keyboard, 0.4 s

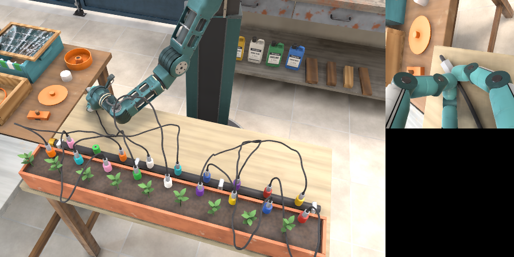R -413 962 927, -54 65 53, 46 76 -46, 0, tips 0 1 143, 10 6 150, -10 6 151. Base. Camera 982, 0 78 63, 100 0 0

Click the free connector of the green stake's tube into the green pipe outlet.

> a1 r52 s4 k4 e1 l1 z49 thumb 0 2 -3 index -2 -2 -5 middle 2 -2 -6
